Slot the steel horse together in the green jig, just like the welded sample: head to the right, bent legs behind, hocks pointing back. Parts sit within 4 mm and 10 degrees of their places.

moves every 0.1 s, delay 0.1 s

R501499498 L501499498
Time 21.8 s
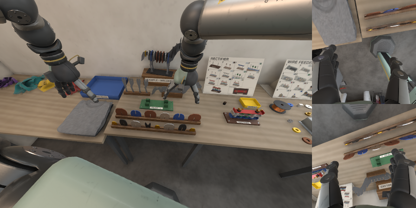C546 R529584345500600499406500534126t500425645i523574647m500574647r477574647e574498284 L419573338500600501594500466126t500576645i523426647m500426647r477426647e385490270 E520546

R501497498 L501497498
R501492498e498494501 L501492499e501493502
R500486498e499487502 L501485499e500486503
R500480499e499481502 L500479498e500480502
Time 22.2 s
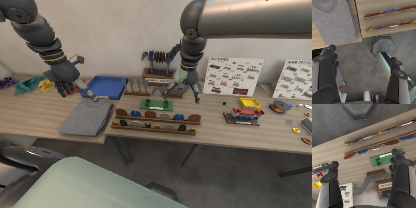C546 R529584344500600499406500533126t500425645i523574647m500574647r477574647e574498284 L419573338500600501594500466126t500576645i523426647m500426647r477426647e385490270 E520546

R501475498e498478500 L500475498e502477501
R501473498e497477499 L501473498e503476501
R501476498e498479500 L501476498e502478502
R501479499e498481501 L501479498e501479502
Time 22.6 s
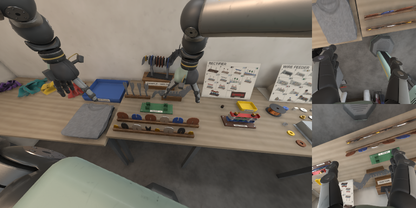C546 R529582344500600499406500533126t500425645i523574647m500574647r477574647e574497284 L419572338500600501594500466126t500576645i523426647m500426647r477426647e386489269 E520546

R501479499e498481501 L501479499e500480502
R500480499e498481501 L500479499e500480502
R500479499e499480501 L500478499e500479502
R501478498e499480501 L501478498e501478502
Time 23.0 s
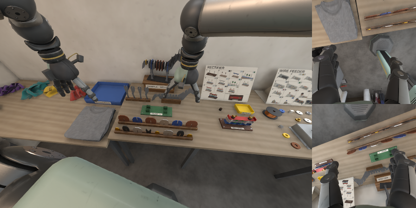C546 R529582345500600499406500533126t500425645i523574647m500574647r477574647e573498284 L419572338500600501594500466126t500576645i523426647m500426647r477426647e386489269 E520546

R501478498e499480501 L501478498e501479502
R501480498e498481501 L501479498e500480502
R501480498e498481501 L501479498e500480502
R501480498e499481502 L501480498e500480503
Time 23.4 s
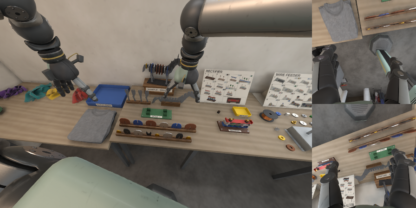C546 R529582345500600499406500533126t500425645i523574647m500574647r477574647e573497284 L419572338500600501594500466126t500576645i523426647m500426647r477426647e386489269 E520546

R501484498e500483503 L501484498e498482504
R500491498e500489503 L501491498e498488504
hold
hold
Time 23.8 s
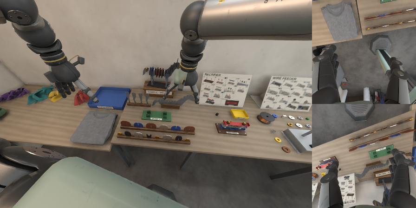C546 R529584344500600499406500534126t500425645i523574647m500574647r477574647e574499284 L419574338500600501594500466126t500576645i523426647m500426647r477426647e385490270 E520546

hold
hold
hold
B501501503
B506505513
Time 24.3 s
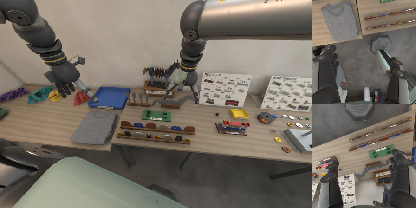C546 R529584344500600499406500533126t500425645i523574647m500574647r477574647e574498285 L419573338500600501594500466126t500576645i523426647m500426647r477426647e385490270 E520546

B512510526
B518515540
R498501503 B523519552
B526523561
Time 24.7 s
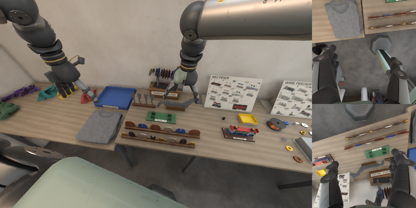C546 R528584345499600499406500533126t500425645i523574647m500574647r477574647e571499289 L419573339500600501594501466126t500576645i523426647m500426647r477426647e383490271 E520546

B529527568
L498499497 B531528572
B531528574
B530528574
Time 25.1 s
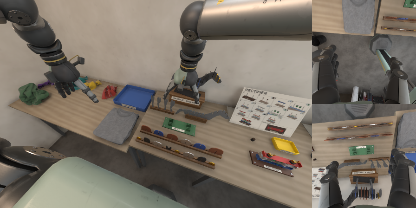C546 R528584344500600499406500533126t500425645i523574647m500574647r477574647e571498288 L419574338500600500594500466126t500576645i523426647m500426647r477426647e383490268 E520546

B529527570
B527523562
B523520553
B518516542
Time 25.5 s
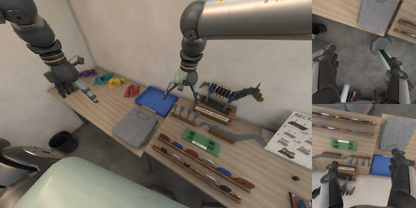C547 R529584344500600499406500533126t500425645i523574647m500574647r477574647e573498286 L419574338500600500594500466126t500576645i523426647m500426647r477426647e384490268 E520546

B512510529
B507505515
hold
hold
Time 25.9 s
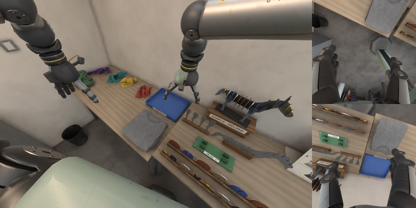C547 R529584344500600499406500533126t500425645i523574647m500574647r477574647e576498283 L420574337500600501594500466126t500576645i523426647m500426647r477426647e386490268 E520546

hold
hold
hold
hold
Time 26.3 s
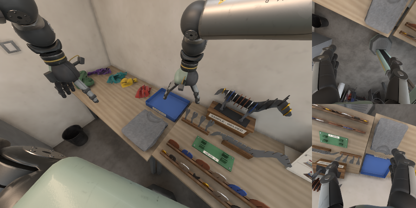C546 R529584345500600499406500534126t500425645i523574647m500574647r477574647e573498285 L419573338500600501594500466126t500576645i523426647m500426647r477426647e385490270 E520546

hold
hold
R502499497 L502498497
E490502
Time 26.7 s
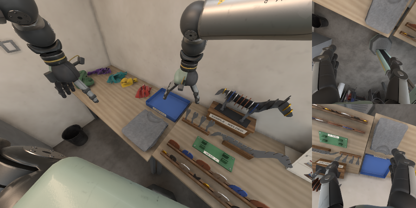C546 R529584344500600499406500533126t500425645i523574647m500574647r477574647e574498284 L419574338500600501594500466126t500576645i523426647m500426647r477426647e385490270 E520546

E465507
E432513
E404518
E391521
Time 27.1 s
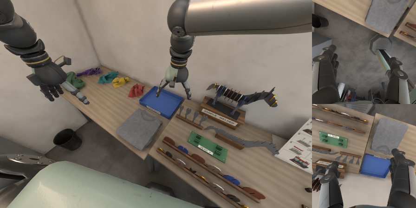C548 R509584348500600499401500517126t500425645i523574647m500574647r477574647e564498297 L402573323500600501599500483126t500576645i523426647m500426647r477426647e380490250 E510548

E398520
E423515
hold
hold
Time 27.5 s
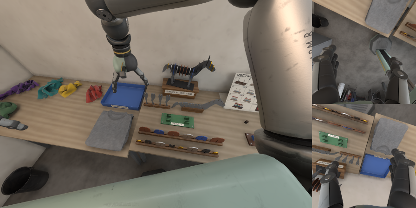C553 R466583345500600499402500479126t500425645i523574647m500574647r477574647e536497318 L376572282500600500598500521126t500576645i523426647m500426647r477426647e383488206 E488553

hold
hold
hold
hold
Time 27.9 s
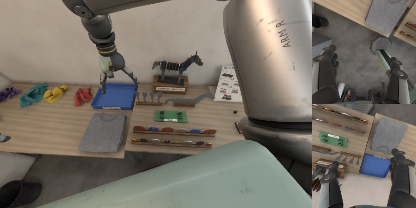C553 R458582343500600499404500472126t500425645i523574647m500574647r477574647e530497320 L373572273500600500596500527126t500576645i523426647m500426647r477426647e385488198 E484553

hold
Ri500502499r500502499
Ri500509496r500509496
Ri500514493r500514493
Ri500519489r500519489
Ri500515491r500515491
Ri500513491r500513491
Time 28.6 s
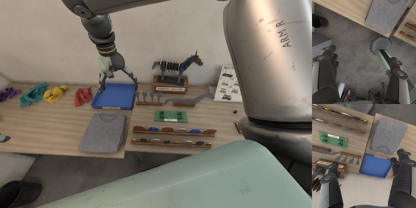C553 R458582343500600499404500472126t500425645i523590638m500574647r477590638e530497320 L373572273500600500596500527126t500576645i523426647m500426647r477426647e385488198 E484553

Ri500509493r500509493
Ri500507494r500507494
hold
R506501503500498500500t500503500i500502498m500497500r500502498
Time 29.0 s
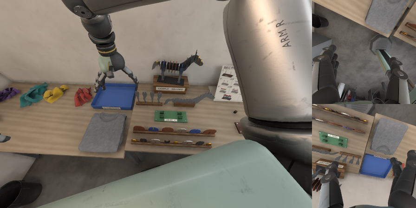C553 R458582343500600499404500472126t500424645i523601630m500574647r477601630e530497320 L373572273500600500596500527126t500576645i523426647m500426647r477426647e385488198 E484553

R514506510501493501500t500507500m500494500
R523516518502487502500t500509500m500491500
R532527526503481504500t500510500m500490500
R536535530504477505500t500510500m500490500
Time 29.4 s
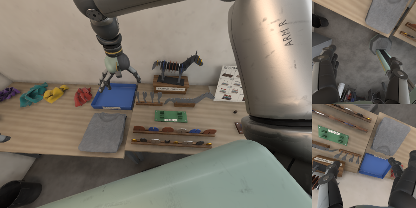C553 R465587349499600501409499459116t500432645i523602629m500565647r477602629e539499325 L373572274500600501596500527126t500576645i523426647m500426647r477426647e385488198 E484553

R537540531504475505500t500508500m500490500
R535540530503475505500t500506499m500489499e532516514
R534539529502475506500t500506499m500489499
R535539529502475506500t500506500m500489500e534529516
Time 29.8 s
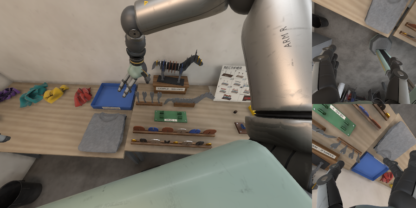C553 R478603360491600503427495432096t500441646i523602629m500554647r477602629e550504329 L373572273500600500596500527126t500576645i523426647m500426647r477426647e385488198 E484553

R536540530502475506500t500507500m500489500e536539517
R536540531502475506500t500508500m500489500e532543515
R536540531501475506500t500509500m500489500e525544513
R535539529500476505500t500509499m500489500e518541510
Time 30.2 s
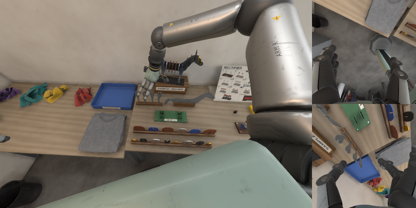C553 R494622376480598499462491408073t500449645i523602629m500539646r477602629e568523337 L373571273500600501596500527126t500576645i523426647m500426647r477426647e385488198 E484553

R532537527500477505500t500509499m500488500e509538508
R527532523500480505500t500509500m500488500e501530506
R518523516500487503500t500509500m500488500e494522505
R511515509500492501500t500510500m500490500e494516504
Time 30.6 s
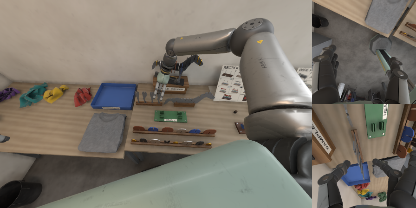C553 R505636386474596491491488401052t500457645i523602629m500527646r477602629e571534339 L373571273500600500596500527126t500576645i523426647m500426647r477426647e385488197 E484553

R505506503t500511500m500495500e496509502
Rt500512500m500496500e498501500
Rt500512500m500498500
Rt500512500
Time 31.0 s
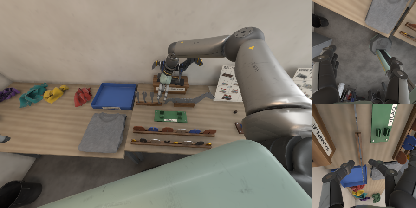C553 R508640388474596489498488401030t500470645i523602629m500518647r477602629e570537340 L373571273500600500596500527126t500576645i523426647m500426647r477426647e385488197 E484553

Rt500502500i500500501m500495499r500500501
Rt500507498i500498502m500486495r500498502
Rt500502500i500500501m500501500r500500501
R501499498m500502501
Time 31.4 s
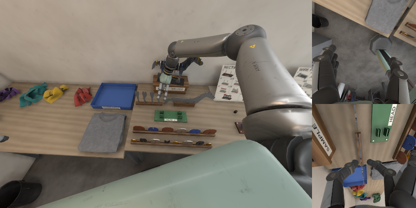C553 R508640388474596489498488401017t500477645i523602629m500512645r477602629e569537340 L373571273500600500596500527126t500576645i523426647m500426647r477426647e385488198 E484553

Rt500502501m500507503
Rm500504501
Ri500502498r500502498
Ri500502498r500502498
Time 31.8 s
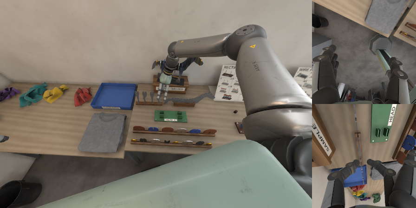C553 R508640388474596489498488401018t500480645i523601631m500516647r477601631e570537340 L373571273500600500596500527126t500576645i523426647m500426647r477426647e385488198 E484553

R501500499t500502500m500499500
R500506501t500505500m500495500
R499513503499499500500t500505500
R499515503t500505500i500502498m500495500r500502498
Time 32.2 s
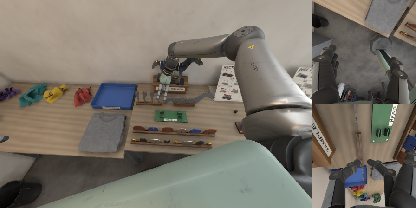C553 R508641389474596489498488401013t500483645i523601631m500514647r477601631e569538340 L373571273500600500596500527126t500576645i523426647m500426647r477426647e385488198 E484553

R499513503t500505500m500495500
R500507501t500505500m500495500
Rt500505500m500495500
R501499499t500505500m500495500
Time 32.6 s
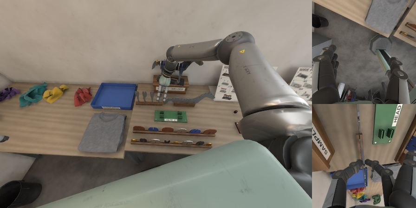C553 R507646390474596488499487401003t500489645i523600631m500509647r477600631e566542341 L373571273500600500596500527126t500576645i523426647m500426647r477426647e385488197 E484553

Rt500503499m500496498
Rt500508496i500500499m500487493r500500499
Rt500513493i500497503m500480488r500497503
Rt500514492i500494505m500478488r500494505
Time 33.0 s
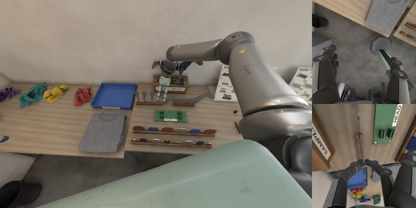C553 R507646390474596488499487401000t500491645i523598634m500507646r477598634e566542341 L373571273500600500596500527126t500576645i523426647m500426647r477426647e385488198 E484553

Rt500514493i500494504r500494504
Ri500494504r500494504
Ri500495503r500495503
Ri500493504r500493504
R501498499
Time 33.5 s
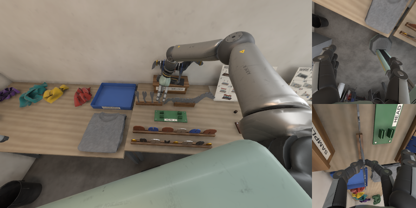C553 R507646390474596488499487401000t500491644i523589640m500507646r477589640e566542341 L373571273500600500596500527126t500576645i523426647m500426647r477426647e385488198 E484553

Ri500493504r500493504
R501498498i500494503r500494503
hold
Ri500496502r500496502
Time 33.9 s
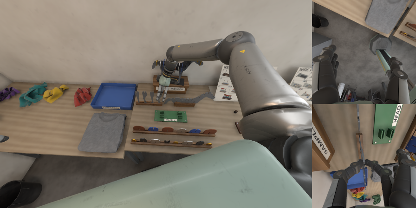C553 R507646390474596488499487401000t500491644i523581644m500507646r477581644e566542341 L373571273500600500596500527126t500576645i523426647m500426647r477426647e385488198 E484553

R501498499
R502495499
R502492499
R501488499
R502484492
